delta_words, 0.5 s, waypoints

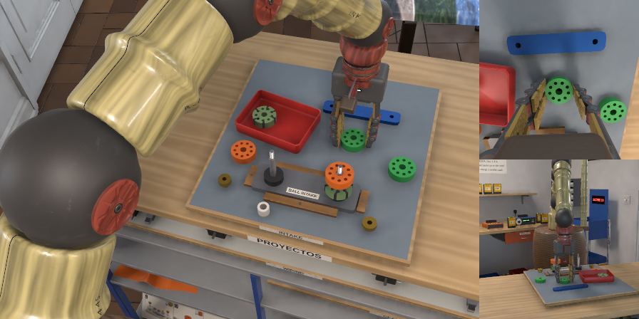R 150 826 709, 0 100 0, 94 0 -33, 48. Camera 868, -7 78 62, 100 9 0

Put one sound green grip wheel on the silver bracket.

R left 53 up 70 near 29 close 8
